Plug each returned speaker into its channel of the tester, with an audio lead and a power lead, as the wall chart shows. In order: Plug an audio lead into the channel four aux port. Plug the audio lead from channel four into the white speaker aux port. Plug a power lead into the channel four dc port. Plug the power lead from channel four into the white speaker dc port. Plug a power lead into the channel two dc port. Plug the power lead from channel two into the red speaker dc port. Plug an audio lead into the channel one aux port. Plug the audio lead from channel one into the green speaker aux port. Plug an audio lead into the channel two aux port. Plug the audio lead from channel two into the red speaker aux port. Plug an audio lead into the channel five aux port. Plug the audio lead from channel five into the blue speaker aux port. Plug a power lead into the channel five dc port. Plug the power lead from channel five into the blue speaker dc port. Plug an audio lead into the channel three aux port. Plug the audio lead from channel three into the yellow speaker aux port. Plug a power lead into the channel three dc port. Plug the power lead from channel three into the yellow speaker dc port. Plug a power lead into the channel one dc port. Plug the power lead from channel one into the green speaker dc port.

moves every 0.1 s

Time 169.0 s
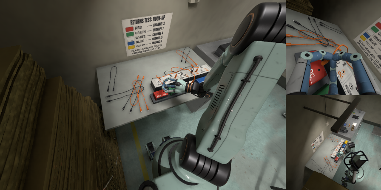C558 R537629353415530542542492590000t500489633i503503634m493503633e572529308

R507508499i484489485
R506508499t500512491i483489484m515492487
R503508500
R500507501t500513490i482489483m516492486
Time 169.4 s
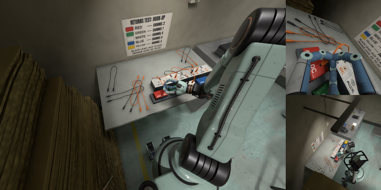C558 R539632353415530542542492590000t500490633i503503634m493503633e575531310

R498506502i482488482m516491485
R499504502500500499500t500514490i481488482m517491485
R500502500499500496500t500515489i480487480m518490483
R501501497499499493500t500516487i478486477m520489480
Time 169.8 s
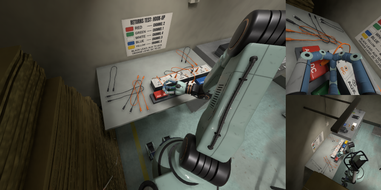C558 R539635353415532542542492590000t500490633i503503634m493504633e574531310

R502500495499499492500t500518485i476485473m522488477
R502500495499499492500t500520483i474484469m524487473
R502501496498499491500t500521481i473483466m526486470
R502501496498499491500m526486471
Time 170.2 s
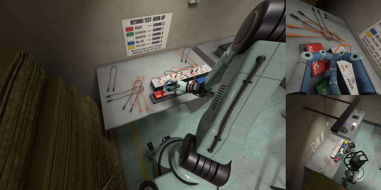C558 R540634352419543540539489591000t500490633i503503634m493504633e571526305

Ri473483467
hold
hold
R500503500
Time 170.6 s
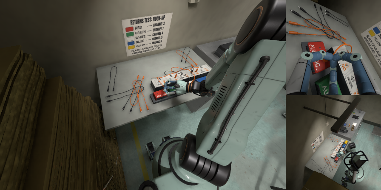C558 R540635351421547539538488592000t500490633i503503634m493504633e570525303

R500506500
R500508500
R500509500
R500509500
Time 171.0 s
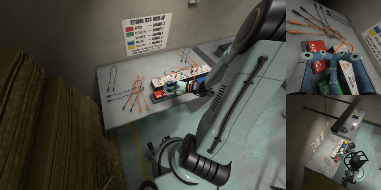C558 R540636351421546539538488592000t500491633i503503633m493504633e570526305

R500508500
R500509500
Rt500520482
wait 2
R500504501t500517485i476485473m522487476
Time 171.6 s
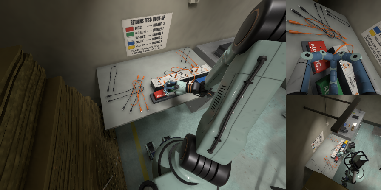C557 R540636351421546540538488592000t500491632i503503633m493504633e571526305

R500501501t500504495i492494488m508495489
R500501500t500488500i513507498m490506498
Rt500482500i521511499m483511500
Rt500481501i524512501m483510502
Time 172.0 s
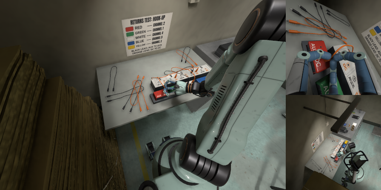C558 R540636351421547539538488592015t500481632i511507630m487507630e570526305

R500499500t500489501i515508502
Rt500497500i506503501m495503501
R501499500t500501500i500500501
R505494498
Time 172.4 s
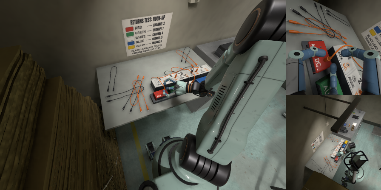C558 R540636351421547539538488592041t500471633i525514632m476514632e570525304

R509487496
R511479494
R510471493
R504463495497499499500
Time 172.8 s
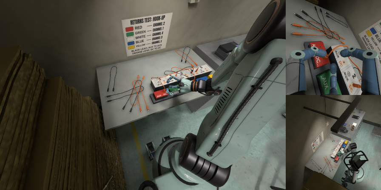C558 R544627348421547540538488591040t500472633i524514633m476514633e569520296

R494457499494498498500
R481461503490495498500
R469470506487492498500
R463479508485491497500
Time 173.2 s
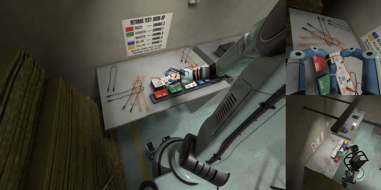C558 R537612349420554527532500595040t500472633i524514633m476514633e558512284

R461486508484492496500
R460489508484492495500
R459491508484493494500
R457493508485495492500
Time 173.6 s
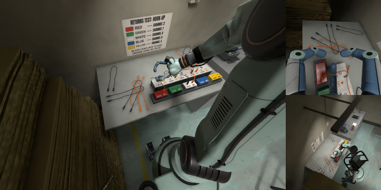C558 R520607351423564503521521595040t500472633i524514633m476514633e552512284

R455494508485496491500
R453495508486497490500
R452496508487499488500
R451497508489501486500
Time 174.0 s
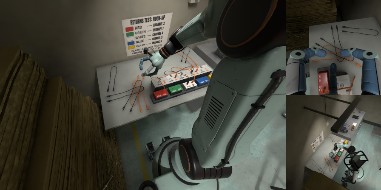C558 R501605354435574484521538590040t500472633i524514633m476514633e546515290

R450499507490503486500
R450500507492506486500
R449502507493508485500
R450504507495510485500
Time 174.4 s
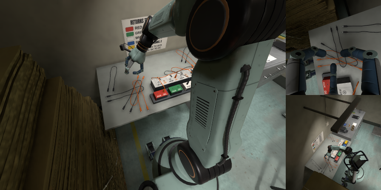C558 R479605357452585477537543583040t500472633i524514633m476514633e536519296

R452506507496511486500
R453507506498513487500
R455509505499514488500
R457511505501514489500
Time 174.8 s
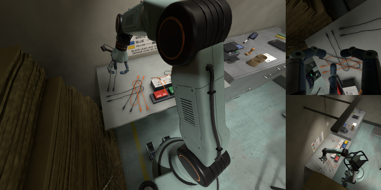C558 R462608360465592480556537574040t500472633i524514633m476514633e523527302

R459514505502515490500
R461516504502516491500
R465519504502517491500
R472523503502516491500
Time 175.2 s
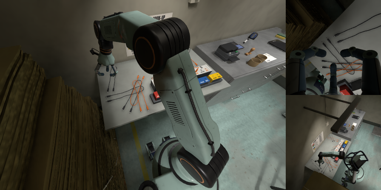C558 R444615363478597489579524556040t500472633i524514633m476514633e511536305

R478527502502516492500
R485529501502517492500
R490530501502517491500
R492530501502516492500
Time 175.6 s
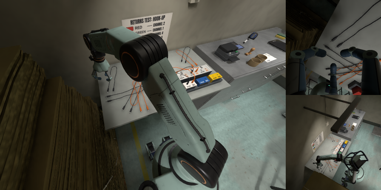C558 R437627364490599495593512536040t500472633i524514633m476514633e501545307

R492529501503515493500
R494526500503513493500
R496523499503511494500
R497521500502506497500
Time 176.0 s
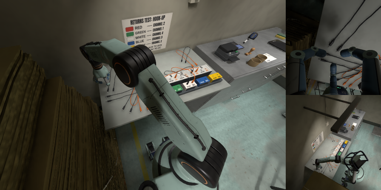C558 R434639364500600499599501516040t500472633i524514633m476514633e495552308

R498519500
R500513500
hold
hold
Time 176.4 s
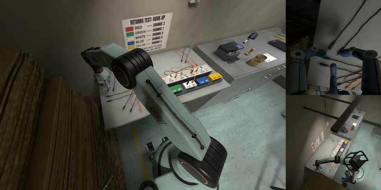C558 R434644364500600500599500515040t500472633i524514633m476514633e494555309

hold
R499507503498500499500t500505500i495497500m504497500
R499515507496500497500
R499521510494500495500t500505500m504497500
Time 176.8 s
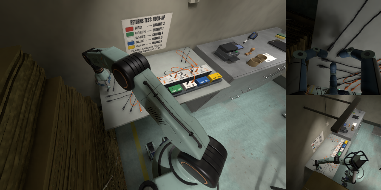C558 R434648366503600496599498515032t500476633i521512633m479512633e492560311

R498523510494500495500t500503500i496498500m505498500
R499523509495500496500t500503500
R499521507496500497500t500499500i499500500m501500500
R500519505497500498500t500504498i492496496m507496496
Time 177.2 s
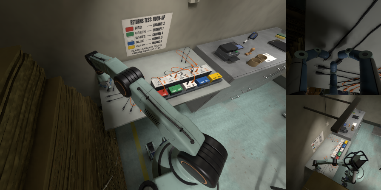C558 R433657370509599489599493515026t500478633i518510633m482511633e488579315

R500516502t500501500i499500500m501499500
R500512501t500505498i493496496m506496497
R500508500t500500501i503501502m497501502
R500504500i503501501
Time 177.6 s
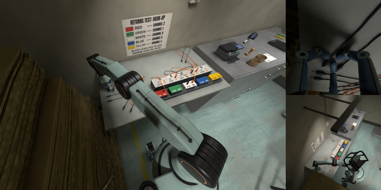C558 R433662370509599488599493516018t500482631i513508631m485508631e487585317

hold
Rt500497502i504502502
Rt500497502i504502502
R500503500t500497503i504502503
R500504500t500496503i504503503
R500505500i505503503
Rt500496503
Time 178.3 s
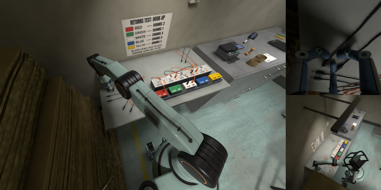C557 R433662370508599489599493516022t500482631i516509631m483510633e487585317

Rt500495504
Ri506503504
hold
Rt500502503i499500503m505498500
R499506500t500503502i498499502
R499507500t500504501i497498501m505498500
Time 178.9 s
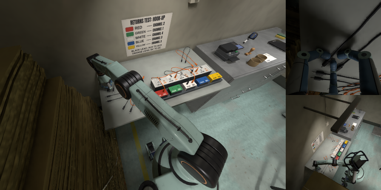C558 R433661371508599489599494516017t500484632i514510632m486508633e487585317

R500508500t500504500i497497500m505497499
Ri497497501m504497500
R501508499t500502501m504497500
Rt500502502i498498502m504497500
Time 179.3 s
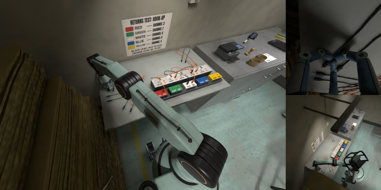C558 R433662371508599489599494515008t500488631i510507631m490506633e487586317

Rt500500502i498498502m499500500
Rt500497502i498498502m499500500
Ri498498501
Ri498498502
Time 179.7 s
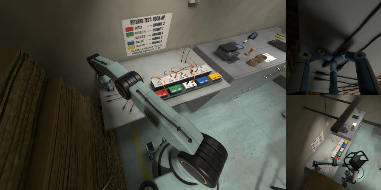C558 R433662371508599489599494515006t500488631i508505631m490506633e487586317

R500508499i498498502
Ri498498502
Rt500501500i499499499m504498497
R500507499t500507497i491494493m512493491
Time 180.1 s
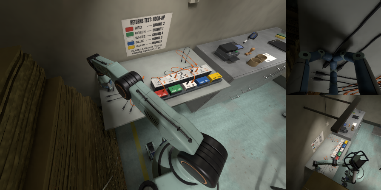C558 R433662371508599489599494516004t500488630i506504630m491506632e487586317

R500504499t500512492i485491485m519489483
R500500499t500513492i483489484m518489483
R501495499t500513492
R500489500t500512493i484491487m515491487
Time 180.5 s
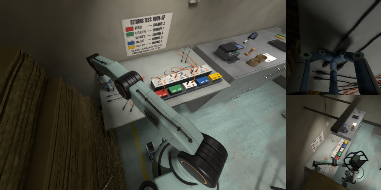C558 R433661370509599488599493516000t500490630i506503630m495504630e488585316

R500484500t500508496i488493491m511493491
R500483500t500505498i492495495m507495495
R500482500t500506497m507495494
R500484500t500505497i493495495m506495495
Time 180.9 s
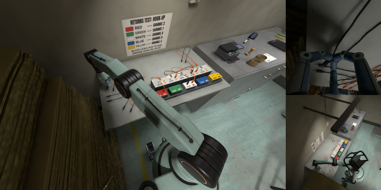C558 R433653370509599488599493516000t500489631i506504631m495504631e488583316

R500490500t500504498i494496496m504496496
Rt500505498m505496496
Rt500506497i493495495m506496495
Ri492495494m507495494
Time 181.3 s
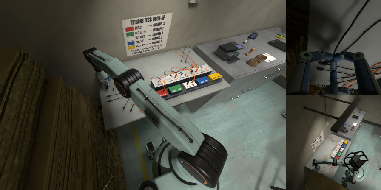C558 R433652370509599488599493516000t500489632i506504632m494504632e488582316

R502499500t500507496i491494493m508494493
R509496501500499500500i490494493
R517493502499498500500t500508495i490493492m509494492
R523491503496495502500i489493491m510493491
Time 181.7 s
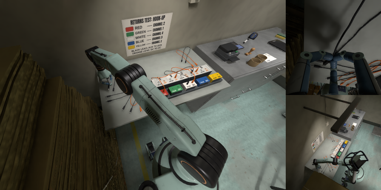C558 R437650371509599488598493517000t500490632i506504632m494504632e490575316

R526491504493492504500t500509494i488493490m511493490
R529490504491490507500i488492490
R532488505491489508500t500510493i487492489m512492489
R535486505492488509500
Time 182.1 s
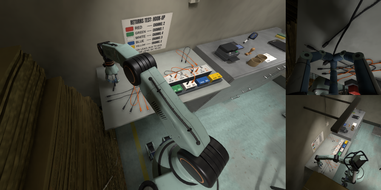C558 R451645372501597476594507533000t500490632i506504632m494504632e499565319

R536486505492488511500t500511493i486491488m513491488
R536485505493489512500t500511492i485491487m514491487
R536483505494489513500t500512492
R535481505496489514500t500512491i484490486m515490486
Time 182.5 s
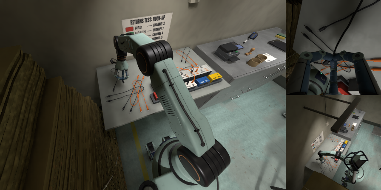C558 R466638374488594467584528547000t500490632i505504632m495504632e512555322

R533479504497490515500t500513491i484490485m516490485
R530477503499491515500i483489484m516490484
R528476503501491515500t500514490i482489484m517489484
R526475503503491514500t500514489i482489483m517489483
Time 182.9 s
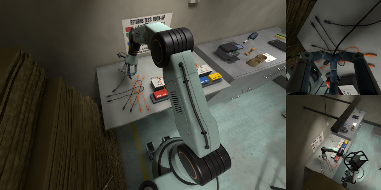C558 R477629375474590464570543557000t500490632i505504632m495504632e524545321

R523473502505491514500t500515489i481488482m518489482
R519472501506491514500t500516488i480488481m519488481
R515472501507491514500i480488480m519488480
R512472501508491514500t500516487i479487479m520488479
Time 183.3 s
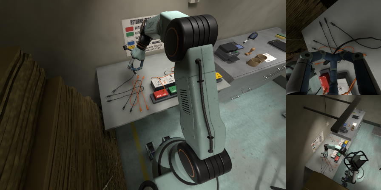C558 R486616375458585469549550571000t500490632i505504632m495504632e532536316

R509472500508491513500t500517486m520487478
R509472499509492512500i478487478m521487478
R511472499510493512500t500518486i478486477m521487477
R516473498511493512500
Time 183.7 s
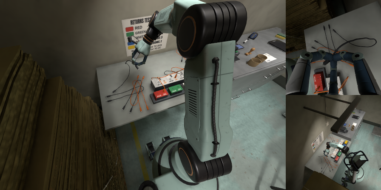C558 R490603375445580476531546583000t500490632i505504632m495504632e538529310

R521474497512493512500t500519484i477486475m522486475
R525476497512495512500m523486474
R529480497512496512500i476485473
R536485497513497511500t500520483m524485473
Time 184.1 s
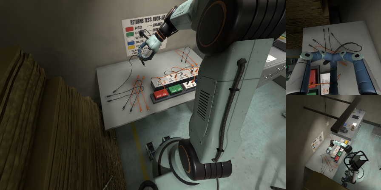C558 R499595374435574485519535592000t500491632i505504632m495504632e545522302

R541492496514498511500i475485472m524485472
R545501495514500511500t500519484i477485474m523486474
R546509495514501510500t500516487i480487480m519488480
R543520495514502510500t500515488i481488481m519488481
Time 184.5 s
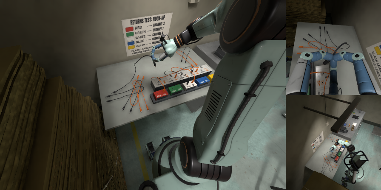C558 R517594372423564500514517597000t500490632i505504632m495504632e553517296

R539530495513502510500t500514490i483489484m517490484
R528539496512501509500t500510493i487491489m512492489
R517544498511499509500
R508543499510499507500
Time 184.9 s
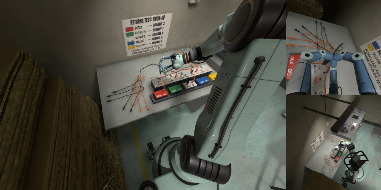C558 R530611371414549513514499599000t500490633i505504632m495504633e560522302

R505537499509499505500
R502529499506500502500
R501522499
R500512499500500500500
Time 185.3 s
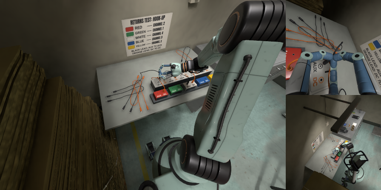C558 R531623371412546516514493599000t500490633i505504632m495504633e564528309

hold
hold
hold
hold
R500501500
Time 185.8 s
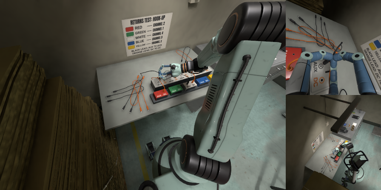C558 R531623371412545516514493599000t500490633i505504632m495504633e564529310

R502504499
R503508499
R502510501
R499512502
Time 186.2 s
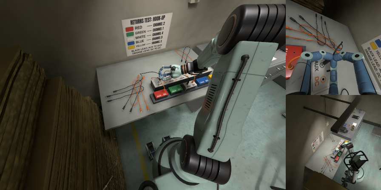C558 R532625371412545516514493599000t500490633i505504632m495504633e565530312

R497512503
R497511503
R498509503
R498508502
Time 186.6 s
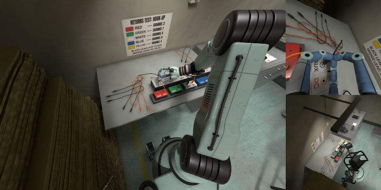C558 R531631372412545516514493599000t500490633i505504632m495504633e565533315

R498507502
R499505501
R501502500501500500500
R504500498
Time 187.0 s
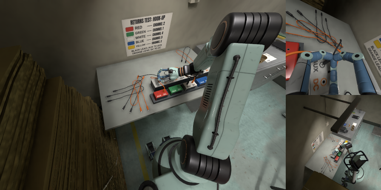C558 R530633373412545516514492599000t500490633i505504632m495504633e566535316

R505499497501500499500
R505499497
R505499498
R505500498501499500500
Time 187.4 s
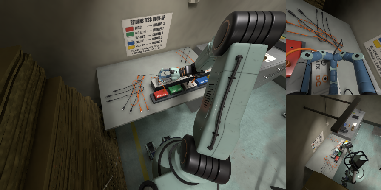C558 R532632372413546517514491599000t500490633i505504632m495504633e567534315

hold
hold
hold
hold
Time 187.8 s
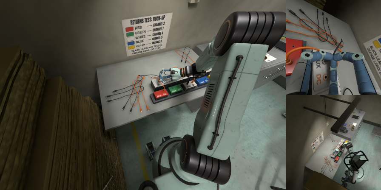C558 R533632371413546516513491599000t500490633i505504632m495504633e567534315

R501502500
R501505500
R501507500t500511492i486490487m514491487
R500508500t500513490i483489484m516490484
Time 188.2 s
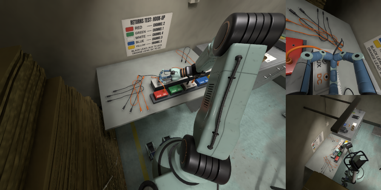C558 R533634371412546516513490599000t500490632i505504632m495504633e567535316

R500507500t500515488i481488481m519488481
R500509500t500517487i479487478m521487478
R501510501t500519485i477486475m523486475
R501511501499500499500t500520483i475484472m524485472
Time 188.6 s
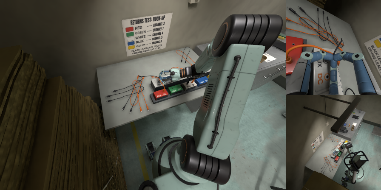C557 R534635372412546516513490599000t500491632i505504632m495504632e568536317

hold
hold
hold
hold
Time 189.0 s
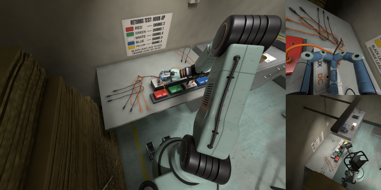C557 R534635372413546516513491599000t500491632i505504632m495504632e568536317

hold
R500504500
R500501500t500515487i480487478m519487478
R501500500t500501495i497497492m503497491
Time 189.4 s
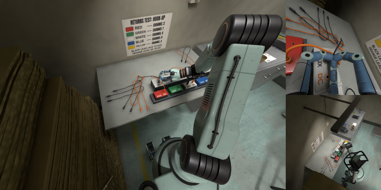C558 R533635371413546516513491599000t500491632i505504632m495504632e568536317

Rt500486500i515507499m486507499
Rt500481502i520510501m481510501
Rt500481504i520511504m479512503
R500500500t500491502i511506503m483510502
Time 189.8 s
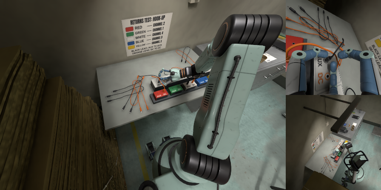C558 R534635371413546516513491599033t500474633i521512632m479512632e567536317

Rt500498499m488506500
Ri501500500m493504500
Rt500501499
Ri499500500m500500501
